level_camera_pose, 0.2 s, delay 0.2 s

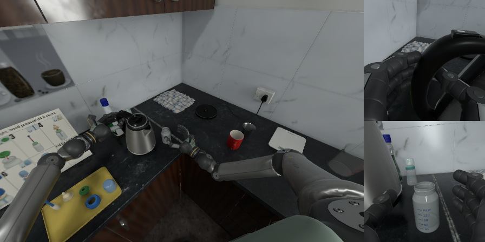R -48 577 525, -72 -12 68, 69 0 72, 79, tips 0 -49 145, 23 48 147, 0 48 147, -23 48 147. L -332 475 540, 45 8 89, 89 1 -45, 25, tips 0 22 145, 23 -13 146, 0 -20 146, -23 -24 147. Base. Head -17 42. Camera 692, 0 67 74, 100 0 0
R488644381428488568569500572079t500500500i500500500m500500500r500500500 L417619385545508589589501455025t500500500i500500500m500500500r500500500 B500500500 E500500

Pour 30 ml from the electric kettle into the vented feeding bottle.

R488644381428488568569500572080t500499500 L417622384561507579579486440010t500465481i500509497m500519493r500527490 E501500
